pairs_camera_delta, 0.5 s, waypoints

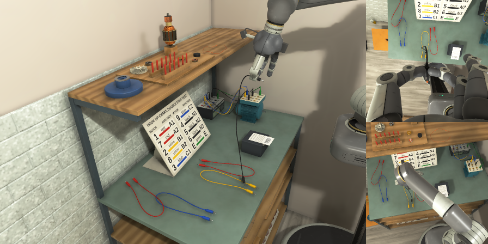R 270 -166 1045, -17 79 59, 50 -45 74, 4, tips 0 -15 158, 30 95 176, 0 12 160, -30 95 176. Base. Camera 910, -6 -87 -49

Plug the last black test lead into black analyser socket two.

position x=+0 y=+0 z=+0 rotation rx=+0.1 ry=-0.1 rz=-0.1 grip=-4 thumb thumb_x=+0 thumb_y=+15 thumb_z=-11 index index_x=+0 index_y=+0 index_z=-1 middle middle_x=+0 middle_y=-26 middle_z=-19 ring ring_x=+0 ring_y=+0 ring_z=+0 | base forward=+0 left=+0 turn_left=+0.0
